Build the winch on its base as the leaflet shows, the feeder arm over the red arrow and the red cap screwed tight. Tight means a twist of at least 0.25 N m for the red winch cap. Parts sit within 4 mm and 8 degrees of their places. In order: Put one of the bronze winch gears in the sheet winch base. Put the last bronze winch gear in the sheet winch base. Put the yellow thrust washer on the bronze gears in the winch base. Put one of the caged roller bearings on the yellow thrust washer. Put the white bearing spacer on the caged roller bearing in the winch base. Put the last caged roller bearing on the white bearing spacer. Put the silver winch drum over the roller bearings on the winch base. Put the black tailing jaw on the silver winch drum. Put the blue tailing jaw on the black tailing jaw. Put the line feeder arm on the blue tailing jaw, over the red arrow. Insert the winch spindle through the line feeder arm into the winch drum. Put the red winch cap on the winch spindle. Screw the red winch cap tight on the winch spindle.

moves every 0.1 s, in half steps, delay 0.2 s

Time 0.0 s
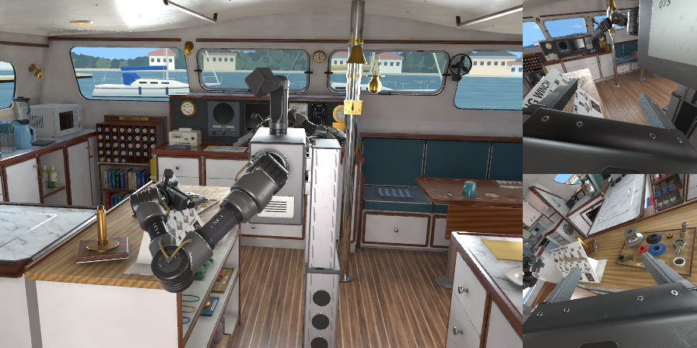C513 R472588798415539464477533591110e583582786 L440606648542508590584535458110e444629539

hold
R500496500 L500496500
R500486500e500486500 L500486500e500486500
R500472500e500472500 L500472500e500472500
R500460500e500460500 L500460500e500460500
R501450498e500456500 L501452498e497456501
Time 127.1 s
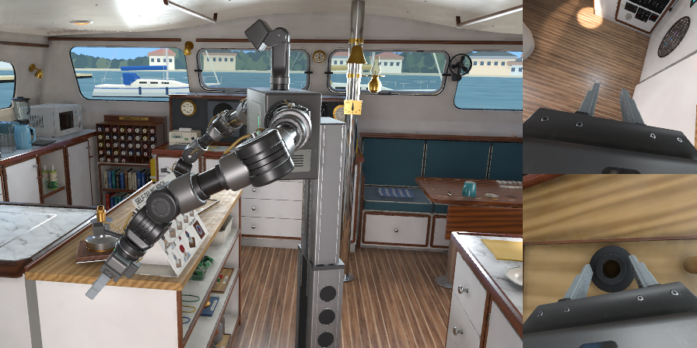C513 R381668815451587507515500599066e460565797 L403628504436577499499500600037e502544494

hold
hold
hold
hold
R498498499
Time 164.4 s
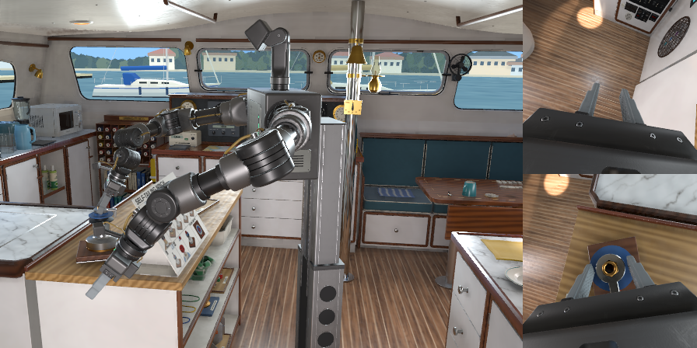C513 R352631668453587485469500595059e408557734 L403627504436577499499500600037e502545494

R535452560500506500500
R535472590500512500500e521474579
R529486614500516500500
R524498621500516500500
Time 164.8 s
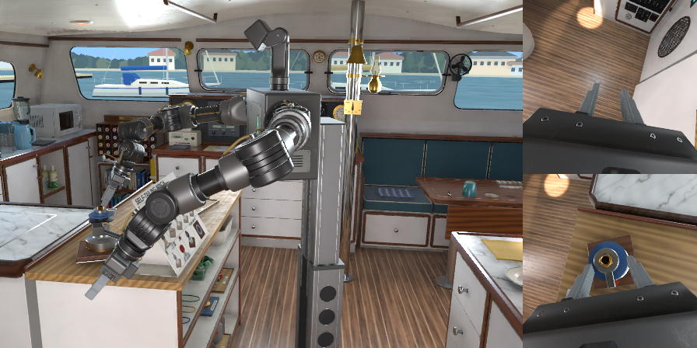C513 R356624673452587486470500596059e409553741 L403628504436577499499500600037e502545494

R523504623500516500500
R523502620500516500500
R523500620500516500500
R524500621500516500475
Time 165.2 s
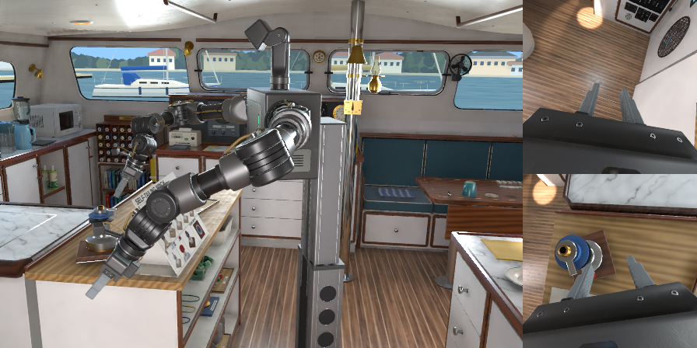C513 R362622697450586491481500598059e417551760 L403628504436577499499500600037e502544494

R525500619500516500500
R524502621500516500500
R521502619500514500500
R521500619500514500500
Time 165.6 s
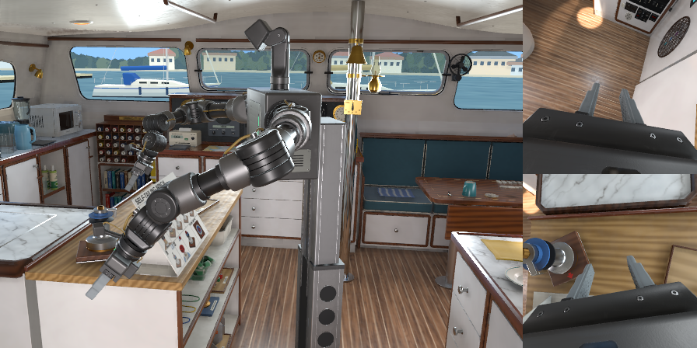C513 R367622722449586496493500600057e429550778 L403628504436577499499500600037e502544494

R524500618500516500500
R525500619502516501500
R524500618502516501500
R523500620500516500500
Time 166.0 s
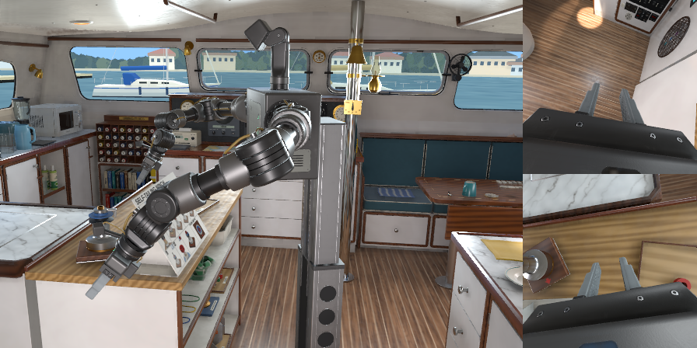C513 R371623746449586502504500600034e445548792 L403628504436577499499500600037e502544494

R524500618500516500500
R523500620500516500500
R524500618499516502500
R524500618499516502500
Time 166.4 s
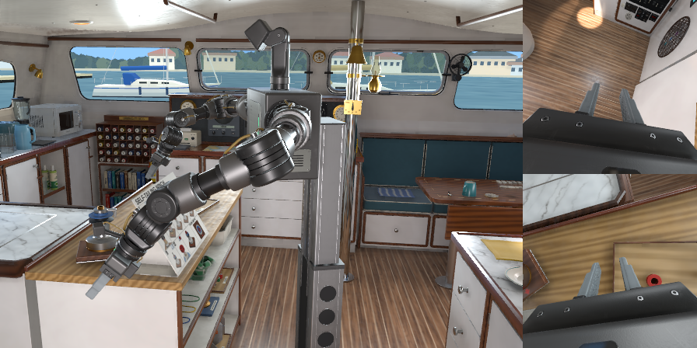C513 R376623771450586508515500599034e459546800 L403627504436577499499500600037e502544494

R525500619502516501500
R524500618502516501500
R524500618500516500500
R524500621500516500500
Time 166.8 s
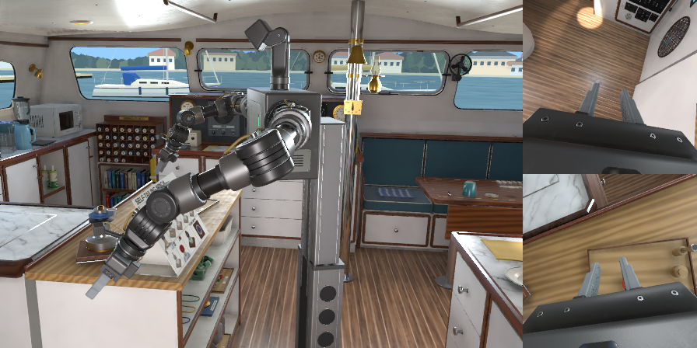C513 R381623796450586514526500597034e471543805 L403627504436577499499500600037e502544494

R524500618500516500500
R525502616502516501500
R524510614502514501500
R523522611502514501500
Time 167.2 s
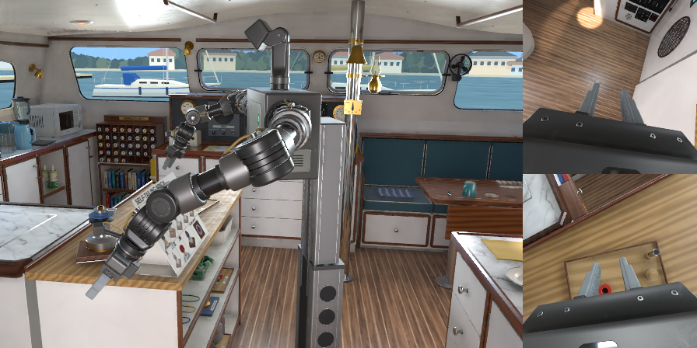C513 R386623820452586519537500593034e477541807 L403628504436577499499500600037e502544494

R517544593500510500500
R513562573500506500500
R509560544
R506546525502502501500
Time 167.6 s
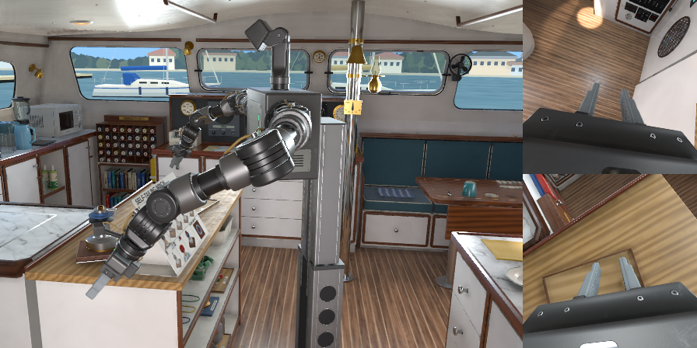C513 R391628842454586523545500589034e476542806 L403627504436577499499500600037e502544494

R502532508
R502520501
R501516498
R501514498
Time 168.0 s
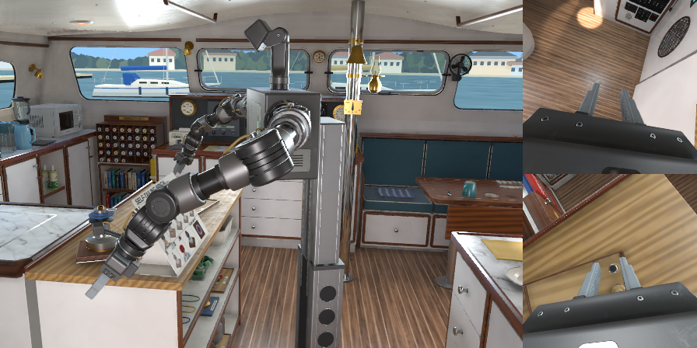C513 R392638849454585524546500589034e471547805 L403627504436577499499500600037e502544494

R501510498
R500504500
hold
hold
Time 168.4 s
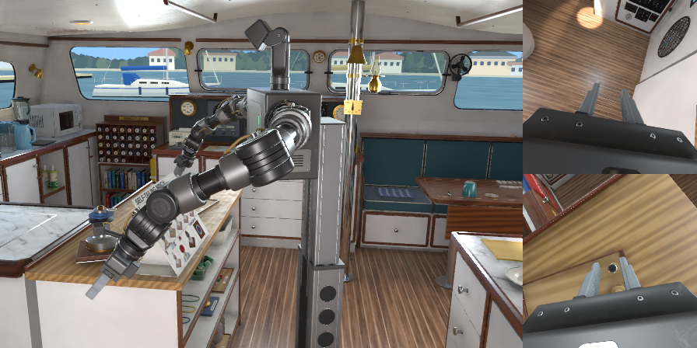C513 R392641849454585524546500589034e470548804 L403628504436577499499500600037e502544494

R500516500
R500534500
R500544500
R498540499
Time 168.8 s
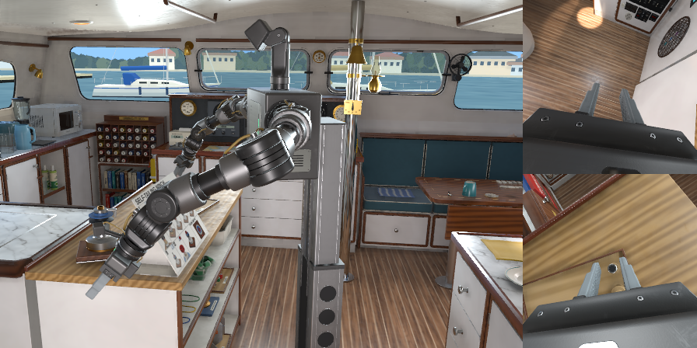C513 R392642849454585525546500589034e469549804 L403627504436577499499500600037e502544494

R500530500
R501522498
R503512499
R501506498
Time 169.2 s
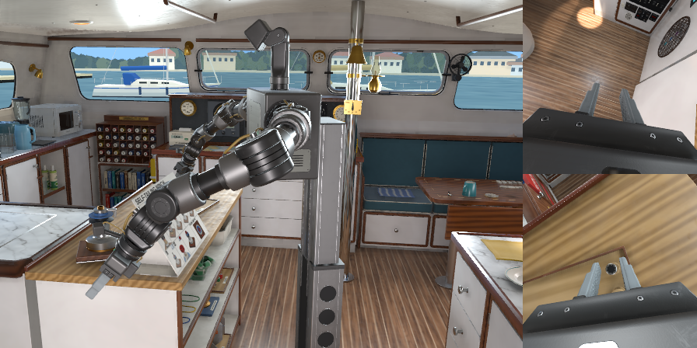C513 R392650849454585524546500589034e466554802 L403628504436577499499500600037e502544494

R500502500
hold
R500500500500500500474
hold
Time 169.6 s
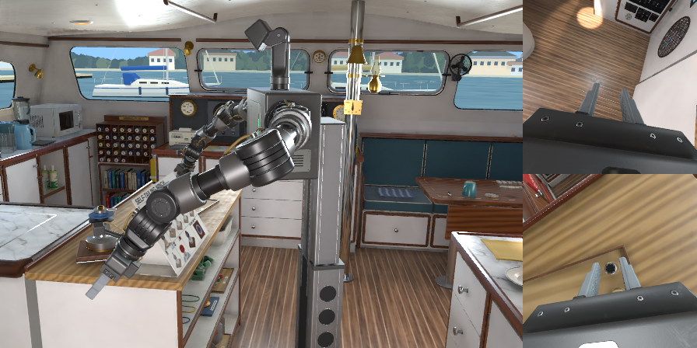C513 R392652849454585524546500589034e465555802 L403628504436577499499500600037e502544494

hold
hold
R500498500
R500488500
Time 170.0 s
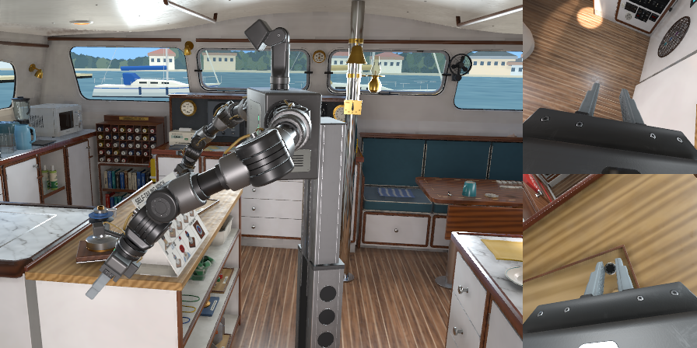C513 R392652849454585524546500589020e465555802 L403627504436577499499500600037e502544494

R500474500
R502456501
R502446501
R502454501
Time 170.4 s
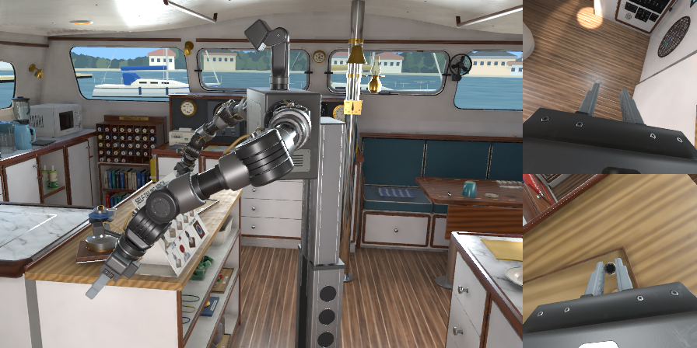C513 R392649849454585524546500589019e466553802 L403627504436577499499500600037e502544494

R501470498
R499488497
hold
hold
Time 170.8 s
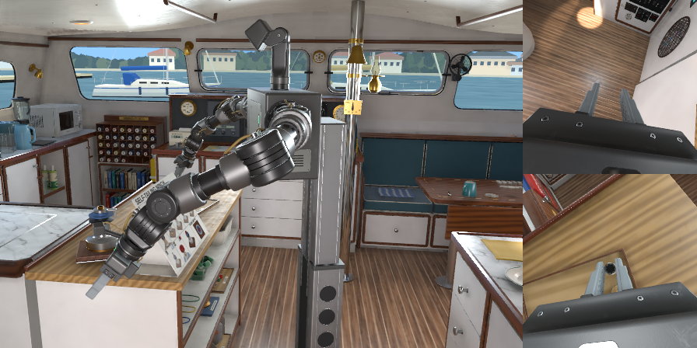C513 R392641849454585524546500589019e470548804 L403627504436577499499500600037e502544494

hold
R500470488500498500500
R496444472500494500500
R487440439500488500500
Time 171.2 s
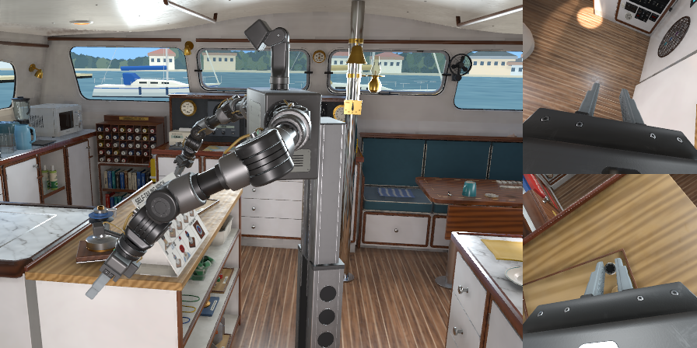C513 R392641849454585524546500589019e470548804 L403627504436577499499500600037e502544494

R479456405500484500500
R474468385500480500500
R472472382499478502500
R472474384497478501500
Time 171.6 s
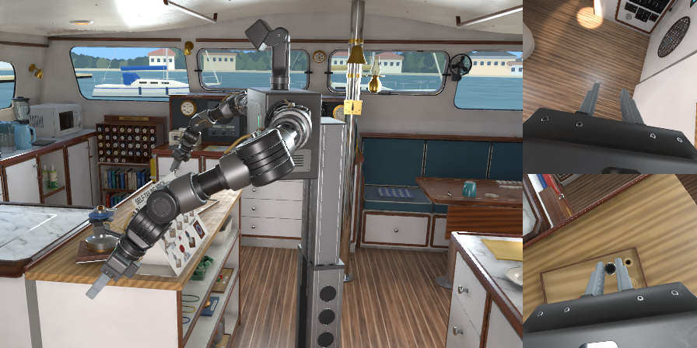C513 R389630834452585521538499592019e476542806 L403627504436577499499500600037e502544494

R474476383498478499500
R474476383500478500500
R472474382500478500500
R472474384500480500500
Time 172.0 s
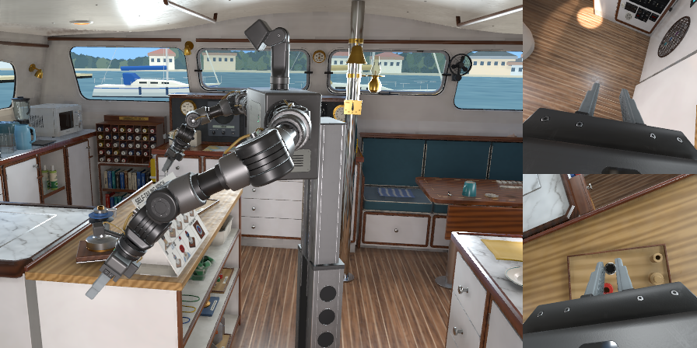C513 R383625810449585513524500597019e476541806 L403627504436577499499500600037e502544494

R474474383498480499500
R475474384500478500500
R474474383500478500500
R475476384500478500500e445508479
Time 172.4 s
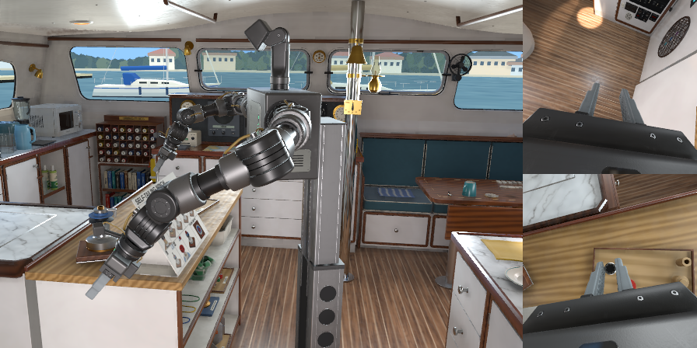C513 R378619786448585505509500600019e471543805 L403628504436577499499500600037e502544494

R474474383498478499500
R474472383498478499500
R475476384500480500500
R475476384500480500500
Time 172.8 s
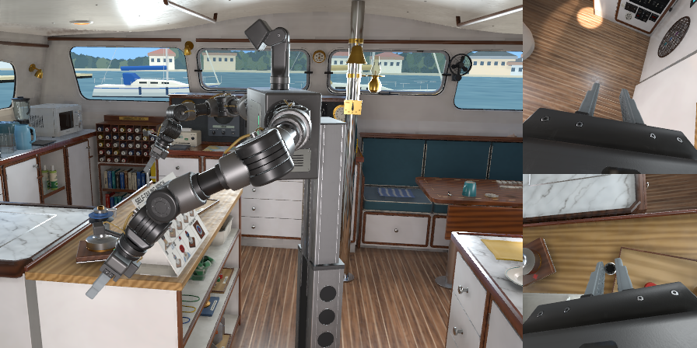C513 R373614762448585497493500600019e460545800 L403627504436577499499500600037e502544494

R475474384500480500500
R477474385500478500500
R476474382499478502500e428496442
R476474382500478500500
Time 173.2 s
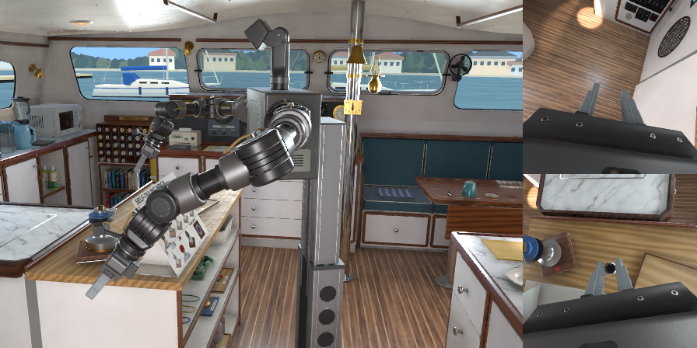C513 R368609738449585489479500598019e446547792 L403628504436577499499500600037e502544494

R475472384500478500500
R475472384500478500500
R475474384497480501500
R477474385498480499500
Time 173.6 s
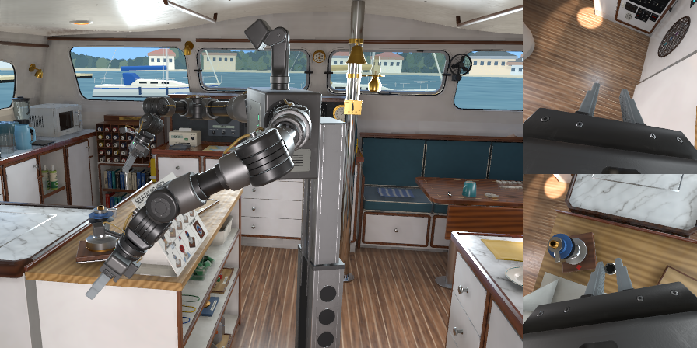C513 R362604714451585481464500593019e431547780 L403628504436577499499500600037e502544494

R479476386500480500500e443482418
R478480387499484502500e450468420
R478488390499488502500e455472418
R478494399
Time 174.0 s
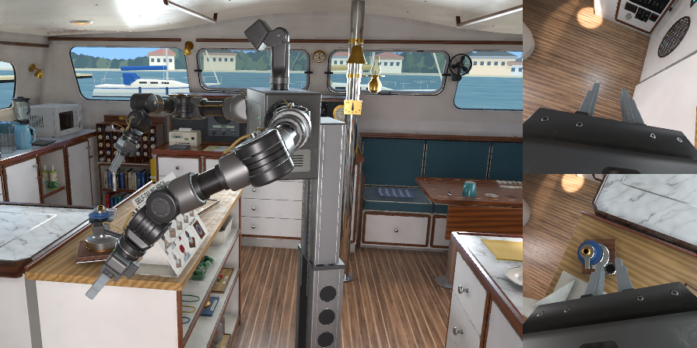C513 R357599691455585474451500587019e418545764 L403628504436577499499500600037e502544494

R482504408500496500500
R486518436
R492526465
R497526489
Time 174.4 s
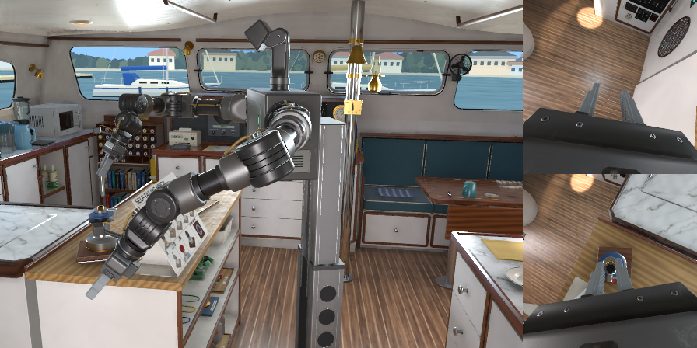C513 R353599670456585472447500585019e410541746 L403628504436577499499500600037e502545494

R501518498
R503514502
R502514501
hold
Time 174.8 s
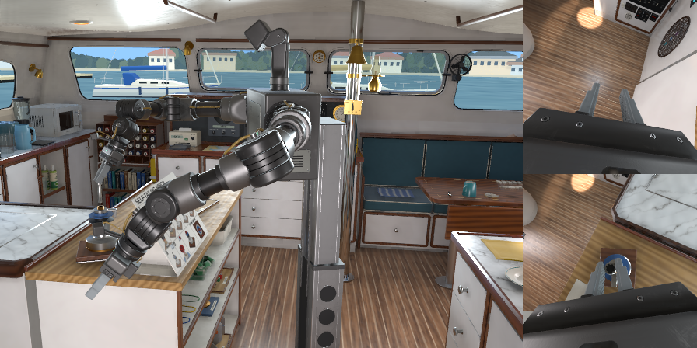C513 R352604668456585472447500585019e408544742 L403627504436577499499500600037e502545494

hold
hold
hold
hold
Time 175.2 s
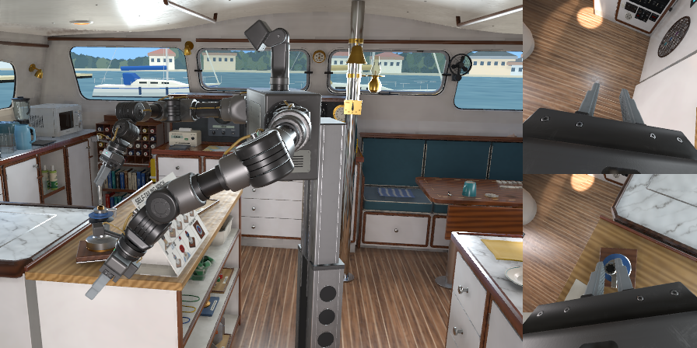C513 R352606667456585472447500585019e408545742 L403628504436577499499500600037e502545494

hold
R500504500
R500508500
R500510500
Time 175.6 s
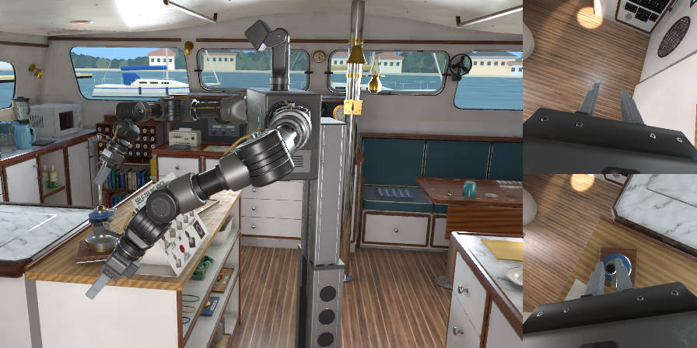C513 R352606668456585472447500585019e408545742 L403628504436577499499500600037e502545494

R500508500
R502510501
R502512501
R502528501
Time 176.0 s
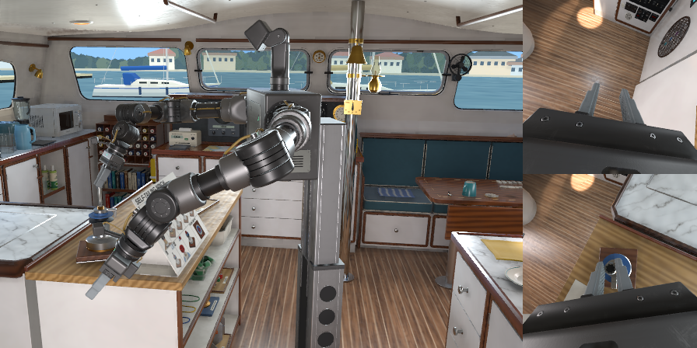C513 R352608667456585472447500585019e408546742 L403628504436577499499500600037e502545494

R500544500
R500554500
R500556500
R502550501
